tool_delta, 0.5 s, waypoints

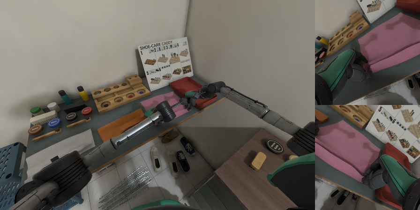R 181 500 502, -9 99 -6, -54 0 84, 0, tips 16 29 124, 18 44 123, 6 44 68, -10 40 60, -21 40 54. L 6 500 392, 9 99 5, 54 0 -84, 11, tips 15 -37 124, 15 -83 125, 7 -43 74, -10 -40 66, -21 -39 60. Base. Head -12 42. Camera 515, 1 70 72, 100 -1 0

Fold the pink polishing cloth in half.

R500500501t501520494i503484492m500501495r499502497l500502497 L500500501500500500495t500494500i500501500m500500499r500499500l500500500 B500500500 E500500
